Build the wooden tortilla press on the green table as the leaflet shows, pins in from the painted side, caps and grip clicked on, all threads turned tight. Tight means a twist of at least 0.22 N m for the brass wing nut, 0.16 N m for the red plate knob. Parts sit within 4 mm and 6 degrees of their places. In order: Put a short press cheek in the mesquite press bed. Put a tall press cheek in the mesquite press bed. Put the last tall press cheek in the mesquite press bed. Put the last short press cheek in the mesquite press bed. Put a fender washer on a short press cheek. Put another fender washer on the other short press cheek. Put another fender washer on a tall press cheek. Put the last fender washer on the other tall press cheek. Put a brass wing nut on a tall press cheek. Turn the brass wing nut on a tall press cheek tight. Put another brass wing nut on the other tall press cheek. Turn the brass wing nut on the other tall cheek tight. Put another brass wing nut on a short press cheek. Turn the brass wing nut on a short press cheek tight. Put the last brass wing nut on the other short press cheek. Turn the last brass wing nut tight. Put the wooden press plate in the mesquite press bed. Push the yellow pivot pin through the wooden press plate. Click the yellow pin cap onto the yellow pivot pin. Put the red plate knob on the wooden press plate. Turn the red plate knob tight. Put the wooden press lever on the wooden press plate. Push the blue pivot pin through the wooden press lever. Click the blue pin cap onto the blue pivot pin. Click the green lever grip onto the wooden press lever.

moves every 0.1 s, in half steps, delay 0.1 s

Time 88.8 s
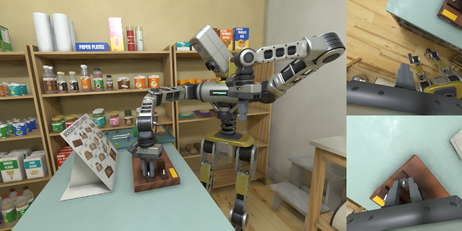C511 R472600423500600500404500527022e474527492 L564544416500600500457500590000e635483420

hold
R500500500500500500512
hold
hold
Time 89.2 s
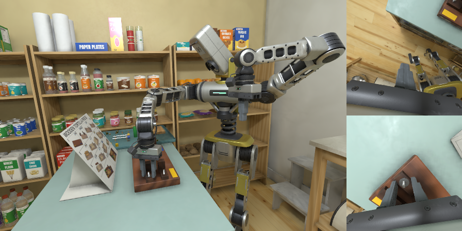C511 R472601423500600500404500527034e474527492 L564544416500600500457500590000e635483420

R500478500
R498444501
R481424518499506496500
R461426540500512492506
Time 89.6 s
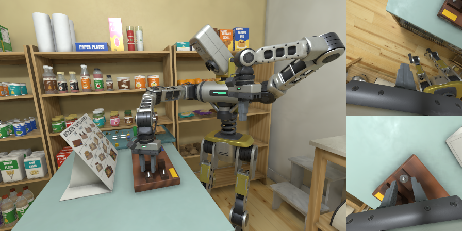C511 R471593423500600500404500527034e473524493 L564544416500600500457500590000e635483420

R442450560501516488500
R432476572500520485500
R427494578500522485500
R428498581501522486500
